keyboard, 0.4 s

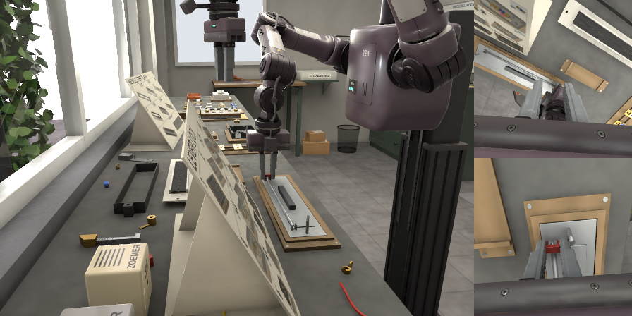R 81 338 939, 0 100 0, 99 0 11, 18. L -29 65 846, 0 100 0, -51 0 86, 27. Base. Camera 1191, 0 30 96, 100 1 0

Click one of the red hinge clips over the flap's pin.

R> r3 x2
